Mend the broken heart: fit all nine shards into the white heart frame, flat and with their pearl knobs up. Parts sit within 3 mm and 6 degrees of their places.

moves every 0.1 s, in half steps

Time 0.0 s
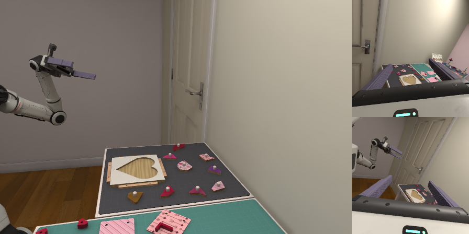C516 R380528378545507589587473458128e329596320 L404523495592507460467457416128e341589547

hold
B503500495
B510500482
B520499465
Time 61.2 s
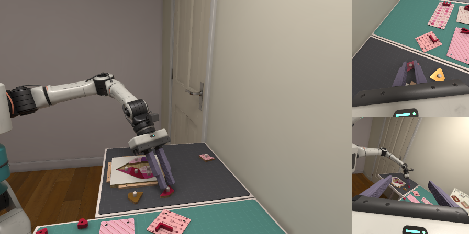C516 R383528338574507567566473430128e316596302 L497602406542580457429499430023e425537496

L508514492
L504506498
hold
L500500500502500500500
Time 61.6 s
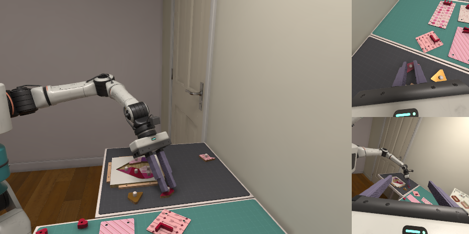C516 R383528338573507567566473430128e316596302 L497604406542580457429500430023e425537495

hold
L500500500500500500500
L500500502500500500477
hold
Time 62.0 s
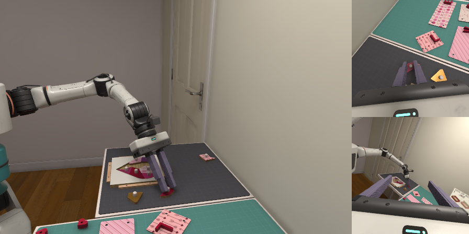C516 R383528338573507567566473430128e316596302 L497604406542580457429500430023e425537495

hold
hold
hold
hold
L498498500
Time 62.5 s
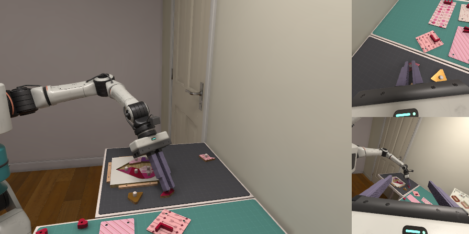C516 R383528338573507567566473430128e316596302 L497603406542580457429500430011e425537495

L498484500
L494468504500502500500
L483456515500504500500
L467452528500506500500
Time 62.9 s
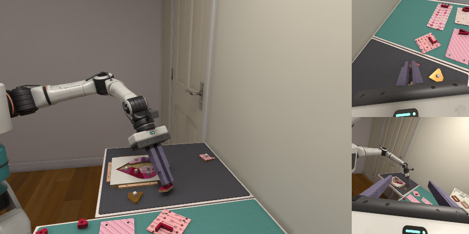C516 R383528338573507567566473430128e316596302 L495597407542580457428500431011e424536497

L448460547500508500500
L433472560500508502500
L425482564500508502500
L425490562500508502500
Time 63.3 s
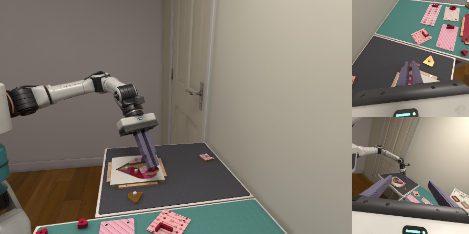C516 R383528338573507568567473431128e316596302 L482590419540580454424500435011e415538513

L425498564500510502500
L425502564500510502500
L425506564500508502500
L429510562502508502500
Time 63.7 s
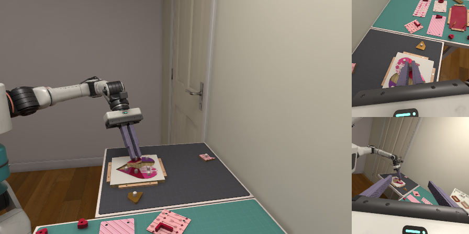C516 R383528338573507568567473431128e316596302 L468590431537579452420500439011e401547528

L442518549502508500500
L460530532500508500500
L479538519e471528514
L490538509500502502500
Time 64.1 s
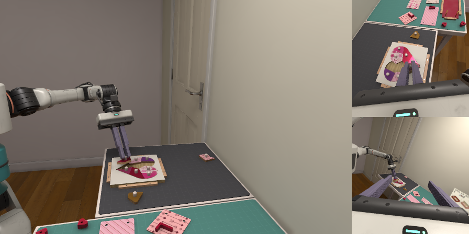C516 R383528338573507568566473431128e316596302 L456596441534580450417500444011e391555535

L496524502
hold
hold
hold
L500506500
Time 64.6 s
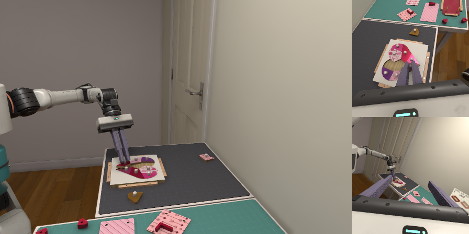C516 R383528338573507567566473430128e316596302 L456599441534580450417500444011e390556535

L500510500502502500500
L500512500
L502512500
L500512500
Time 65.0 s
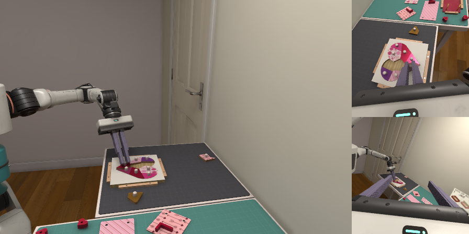C516 R383528338573507567566473430128e316596302 L456601441533580450417501445011e390556535

L500514502
L498508500500500502500
hold
hold
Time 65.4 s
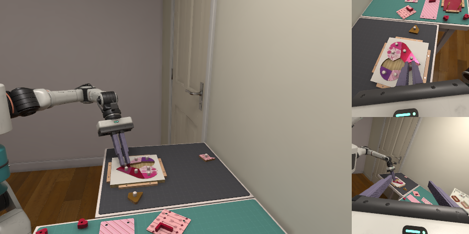C516 R383528338573507567566473430128e316596302 L456602441533580450417500445011e390556535

L500504500500500502513
hold
hold
hold
L500504498500500500500
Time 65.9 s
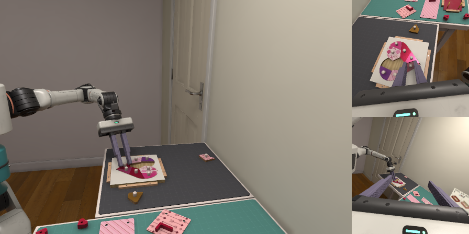C516 R383528338573507567566473430128e316596302 L456603441533580450417500445023e390556535

L500500500
L500496500
L502482498500498500500
L504468492500494500500
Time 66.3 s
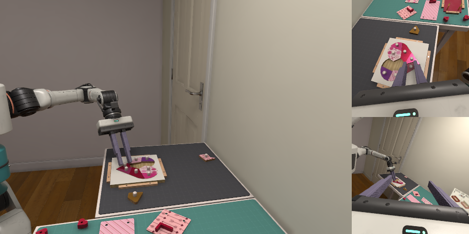C516 R383528338573507567566473430128e316596302 L456601441533580451417500444023e391555535

L508462470500488502500
L515464445502484502500
L522476419502482502500e575434444
L527486402500482500500e584426424
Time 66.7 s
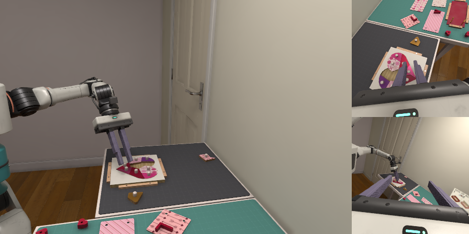C516 R383528338574507567566473430128e316596302 L460594427538581456425500434023e402546527

L531492396500480500500
L527502396500480502500
L522512415500484500500
L515520439500488500500
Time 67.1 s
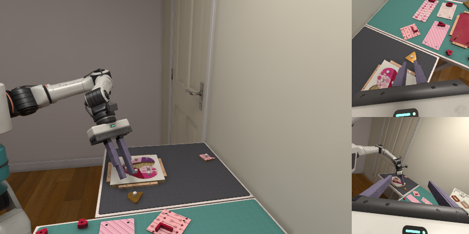C516 R383528338574507567566473430128e316596302 L465595407543582462434500425023e418534507

L508516470
hold
hold
hold
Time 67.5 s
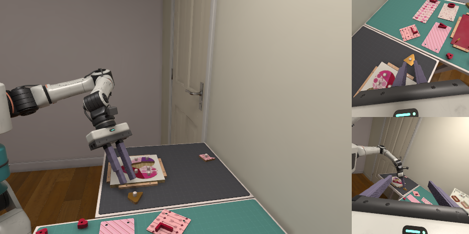C516 R383528338573507567566473430128e316596302 L466596404544582463435500424023e421533503

L515510489
L529520476
L529526474500498498500
L523526481e511500475
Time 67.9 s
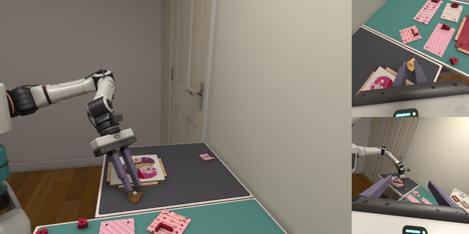C516 R383528338574507567566473430128e316596302 L471601400544582463436500423023e423534498

L515522489
L510514493
L502508496
hold
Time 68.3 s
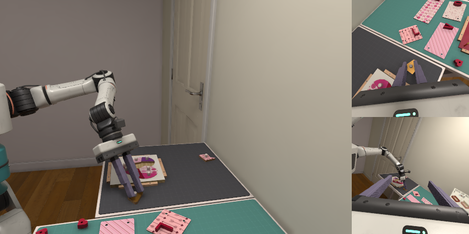C516 R383528338573507567566473430128e316596302 L473604399544582463436500423023e424534495

L500500500
hold
L500500502500500500476
hold
L500500500
hold
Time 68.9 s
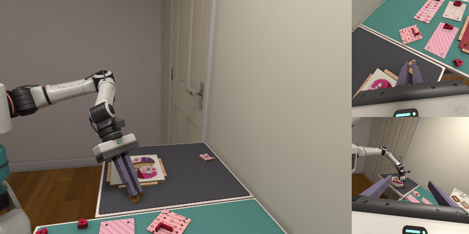C516 R383528338573507567566473430128e316596302 L473604399545581463436500423011e424534495

L500498500
L500484502
L500466508500496500500
L497456526500492500500
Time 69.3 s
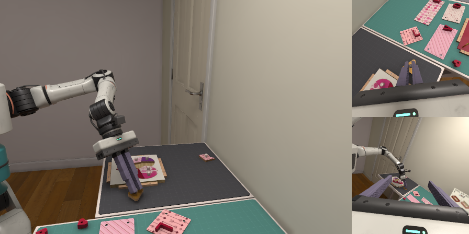C516 R383528338573507567566473430128e316596302 L473600400545581463437500423010e424533496

L494454546500488500500
L492460573500486500500
L489472595500486502500
L487486603500486502500e452522581
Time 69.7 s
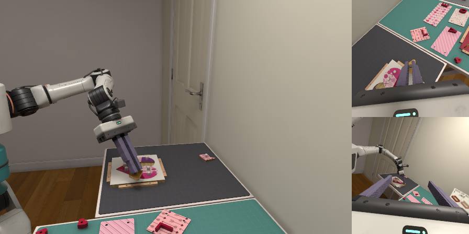C516 R383528338573507568567473431128e316596302 L471592415548581467445500417010e417534509

L487494603500484500500e450532575
L487500603502484500500e446540573
L487506601502486502500
L490518581502486502500
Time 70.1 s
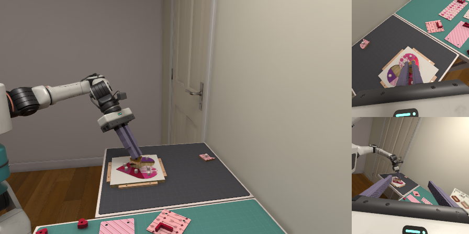C516 R383528338573507568567473431128e316596302 L468591434551581472453499412010e405543525

L493530556502486500500
L496538530502490500500
L499538512
L500524504500498500500
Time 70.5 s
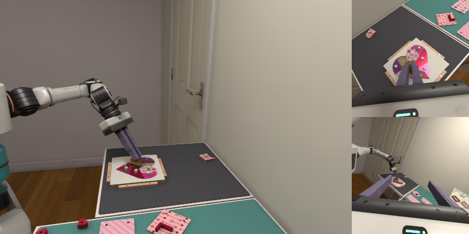C516 R383528338573507567566473430128e316596302 L467598445553582477460500408010e401548529

hold
hold
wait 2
L500502498
L500506496
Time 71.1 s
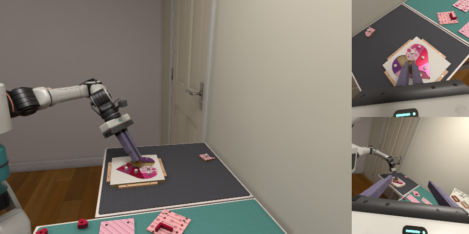C516 R383528338573507567566473430128e316596302 L467600445553581477461500408010e401548529

L498510498
L498512500
L498512500
L500512500
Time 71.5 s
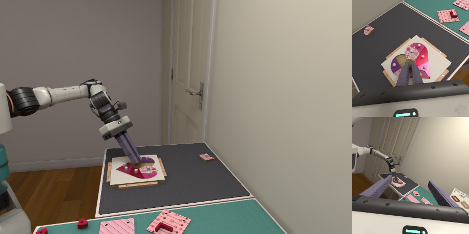C516 R383528338573507567566473430128e316596302 L466602445554581477461500408011e401548529

L500508500
hold
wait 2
L498508500500498502500
L498510502
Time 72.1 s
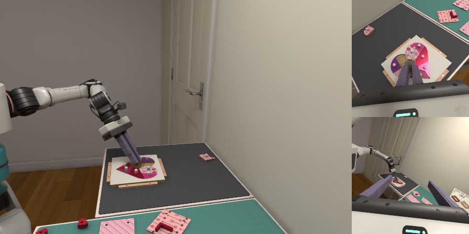C516 R383528338573507567566473430128e316596302 L466602445554581477461500408011e400549529

L498512500
L500514500
hold
hold
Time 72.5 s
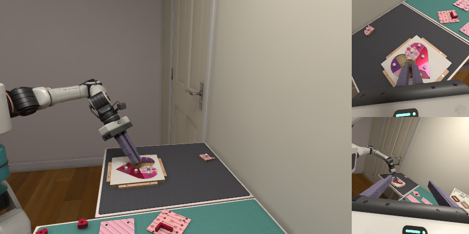C516 R383528338573507567566473430128e316596302 L466602445554581477462500408011e400549529

L500512500502502504500
L500510500
L500502500502500502500
hold
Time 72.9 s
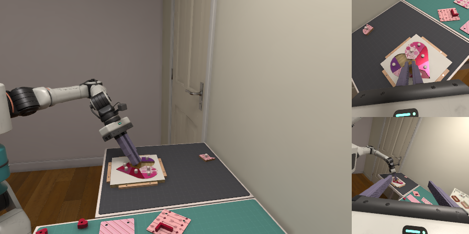C516 R383528338573507567566473430128e316596302 L466603445553582478461500408011e401548529

L498500502
hold
L500500500
hold
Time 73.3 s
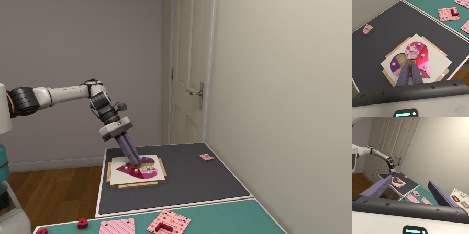C516 R383528338573507567566473430128e316596302 L466603445553582478461500408011e401548529

L500500500500500500512
hold
hold
hold
L502498500
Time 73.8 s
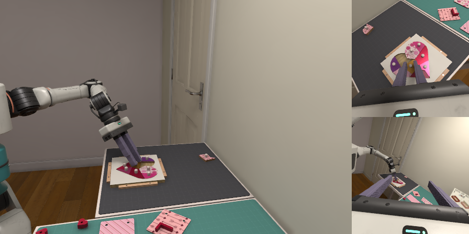C516 R383528338573507567566473430128e316596302 L466603445553582478461500408023e401548529

L502482502500496500500
L508466504500490500500
L526460509500480500500
L549464516500472498500
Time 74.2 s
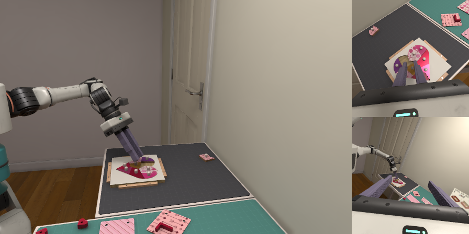C516 R383528338573507567566473430128e316596302 L468598446554582481466500406023e403546527

L571474522500466498500
L588482528500464496500e532466466
L594488529500464496500e534466460
L594490529500464496500e536470454
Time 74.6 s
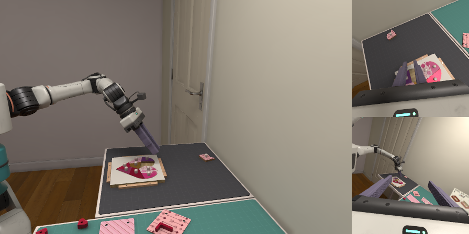C516 R383528338574507567566473430128e316596302 L487592452559581497494500400023e410539519

L592494529500466496500e535474450
L592498531500466496500
L592500531502464496500
L594502529502464496500
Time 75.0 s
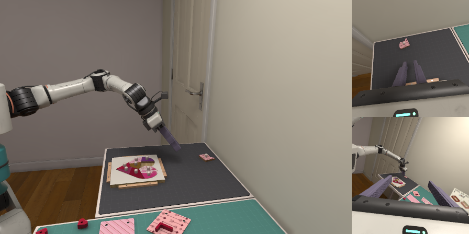C516 R383528338574507567566473430128e316596302 L507592458558580513521500402023e419534507

L594506529502464496500
L590510527500466496500
L571518522502472496500
L551526517502478496500
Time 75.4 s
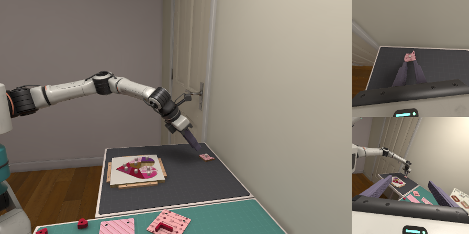C516 R383528338574507567566473430128e316596302 L525594464555579528545501411023e427535489

L529518511502488496500
hold
L500500500500500498500
hold
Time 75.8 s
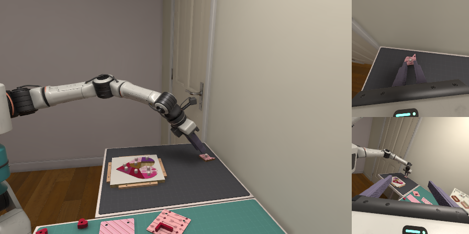C516 R383528338574507567566473430128e316596302 L528596465554578531550500413023e429537484

L504504502
L517510511
L531520518
L533528518
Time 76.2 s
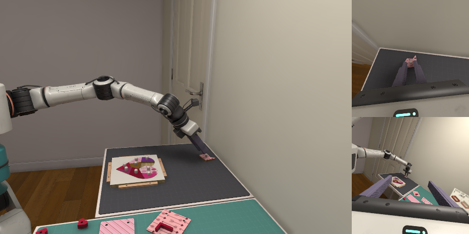C516 R383528338573507567566473430128e316596302 L531598467554578531550500413023e429539482

L527528515
L518522509500500498500
L510516505
hold
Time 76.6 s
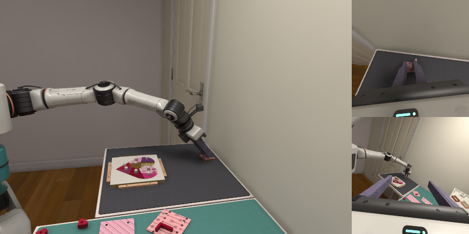C516 R383528338573507567566473430128e316596302 L536603470555578531550500413023e431543478

hold
L500500500
hold
L500500500500500500477
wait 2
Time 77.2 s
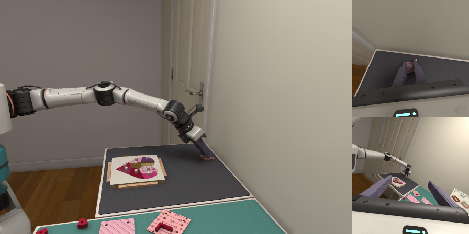C516 R383528338573507567566473430128e316596302 L536604470555578531550500413023e431543478

hold
hold
hold
L500498500
L500484500500504500500
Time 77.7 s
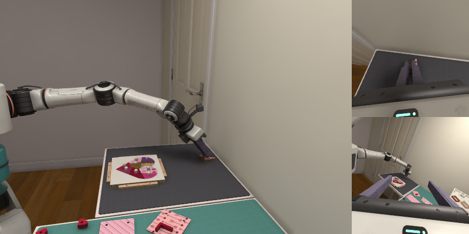C516 R383528338573507567566473430128e316596302 L536603470555578531549500413011e431543478

L498468498500512500500
L490456497500522500500
L480454493498530500500
L469462488498536500500
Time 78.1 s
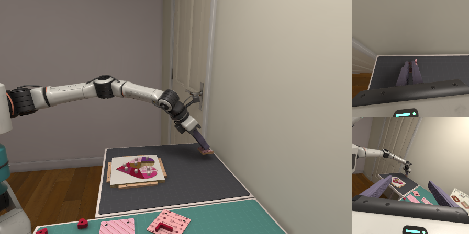C516 R383528338573507568566473431128e316596302 L534595469559578522536500407011e428538489

L461472484500538500500e468482578
L457484482500538500500
L455492482500540502500
L455496482500540502500
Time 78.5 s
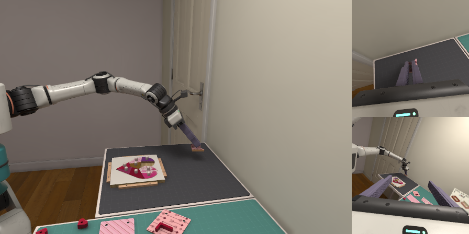C516 R383528338573507568567473431128e316596302 L524591465563577502503500400011e420537505

L455494482498538500500
L455494482498538500500
L455496482500538502500
L455498482500540502500
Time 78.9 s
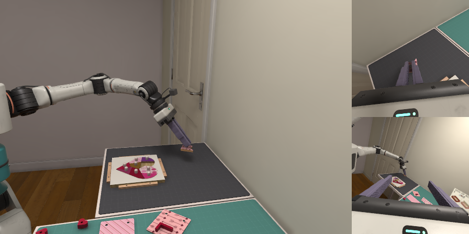C516 R383528338573507568567473431128e316596302 L515590461562577486478499402011e413540516

L455496482500540500500
L453498484500538500500
L453498482500538500500
L455500482500540500500
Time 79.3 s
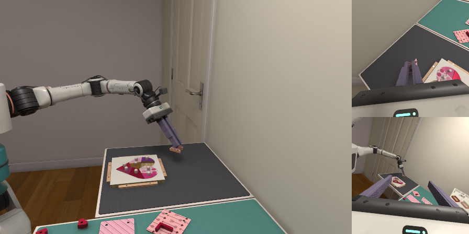C516 R383528338573507568566473431128e316596302 L504589457554577466448500415011e407544523

L453502484500540500500
L453502484500538502500
L453502482500538502500
L453504482500540500500
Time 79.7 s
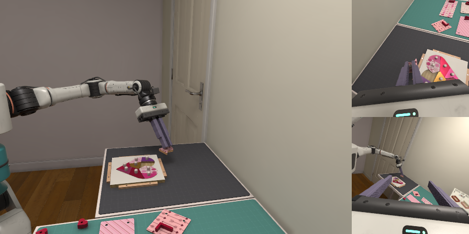C516 R383528338573507567566473430128e316596302 L493589453542577452425500434011e404547527

L453506484500540500500
L453506484500540500500
L453506484500540500500
L451506484500538500500
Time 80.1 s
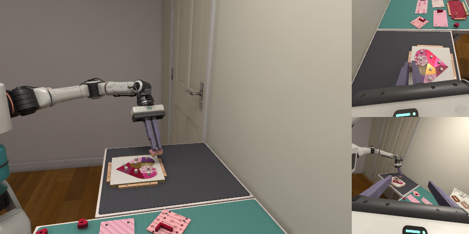C516 R383528338573507567566473430128e316596302 L483590450526577442409500459011e402548528

L453508486500538500500
L463516488500536500500
L476526491500534502500
L484536495500524502500
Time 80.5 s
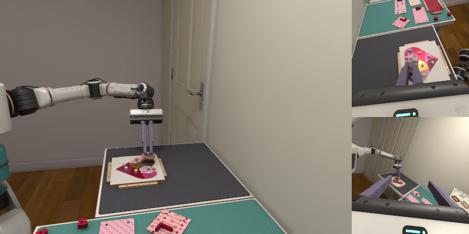C516 R383528338573507567566473430128e316596302 L476595447510577437401499484011e403548527

L492536496500514500500
L498524500
hold
hold
hold
